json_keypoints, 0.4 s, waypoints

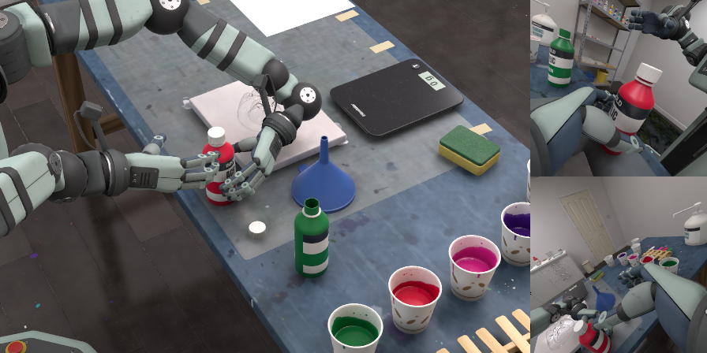R 446 109 242, 14 93 -33, 98 -18 -8, 77, tips 13 -6 105, 18 84 106, 3 84 106, -10 85 102. L 440 255 61, -83 -46 -32, -48 88 -2, 75, tips 12 5 104, 18 -83 106, 3 -83 105, -11 -84 102. Camera 849 -787 1104, -22 69 -69, 96 27 -3
{"right": {"points": [429.8, -3.1, 281.1, 398.6, 117.5, 245.7, 494.1, 100.5, 237.5], "thumb": [12.6, -5.8, 104.6], "index": [17.7, 84.2, 105.5], "middle": [3.3, 84.2, 105.5], "ring": [-10.5, 84.7, 102.2]}, "left": {"points": [538.9, 310.8, 99.6, 416.8, 297.0, 60.2, 462.6, 214.0, 61.7], "thumb": [12.4, 4.5, 104.4], "index": [17.5, -82.8, 105.5], "middle": [3.1, -82.9, 105.2], "ring": [-10.7, -84.3, 102.3]}}

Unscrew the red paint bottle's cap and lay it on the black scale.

{"right": {"points": [430.2, -3.8, 280.8, 399.0, 116.8, 245.5, 494.7, 99.7, 237.2], "thumb": [12.1, -5.8, 105.2], "index": [17.6, 84.0, 105.6], "middle": [3.4, 84.4, 105.5], "ring": [-10.6, 84.9, 102.2]}, "left": {"points": [536.3, 312.8, 112.8, 416.3, 295.7, 68.9, 464.7, 214.6, 69.7], "thumb": [12.4, 4.7, 104.4], "index": [17.2, -82.6, 105.6], "middle": [3.0, -82.9, 104.9], "ring": [-10.6, -84.1, 102.2]}}
